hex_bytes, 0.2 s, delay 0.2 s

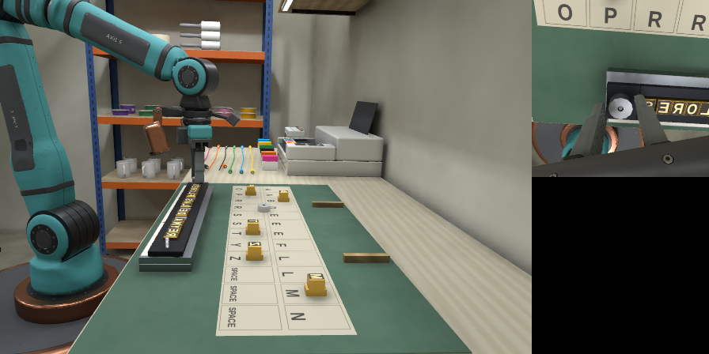R -155 203 889, 0 100 0, 34 0 -94, 34. Camera 263, 1 22 98, 100 -3 0

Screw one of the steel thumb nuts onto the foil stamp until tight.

8008008008048002CAB04
